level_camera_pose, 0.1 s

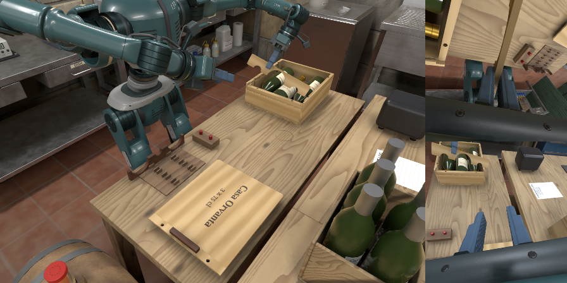R 28 343 675, 70 48 52, 70 -36 -62, 32. L 227 494 1077, -44 86 -24, -32 -40 -86, 7. Base. Camera 1537, 0 63 77, 100 0 0
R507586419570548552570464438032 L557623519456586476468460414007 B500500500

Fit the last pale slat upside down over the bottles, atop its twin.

R497586406559568543575472440032 L560629529472595487453475415000
